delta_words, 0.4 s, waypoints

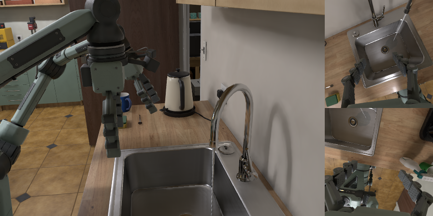R -100 257 502, 0 100 0, 9 0 -100, 116. L -40 313 864, 46 89 -2, -8 2 -100, 81. Camera 1502, -1 36 93, 100 4 0

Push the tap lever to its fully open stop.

R right 0 L right 66 down 36 near 28 tipaway 1 cw 6 tipright 19 close 16
